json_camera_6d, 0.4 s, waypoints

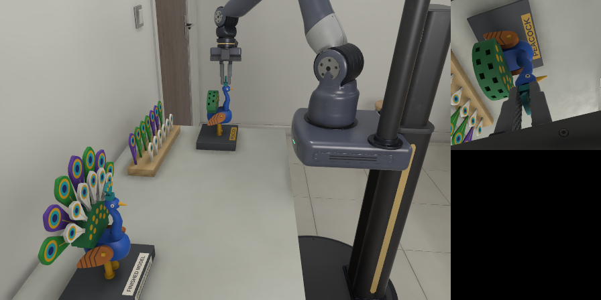R 2 -255 1331, -1 96 26, 100 3 -7, 13. Base. Camera 1392, 0 -89 -46
{"arm": {"position": [0.002, -0.255, 1.331], "rotation": [0.076, -0.263, 0.962, 0.997, 0.028, -0.071], "gripper": 0.013}, "base": [0.000, 0.000, 0.000]}

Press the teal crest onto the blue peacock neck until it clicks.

{"arm": {"position": [0.002, -0.250, 1.334], "rotation": [0.075, -0.267, 0.961, 0.997, 0.034, -0.069], "gripper": 0.000}, "base": [0.000, 0.000, 0.000]}
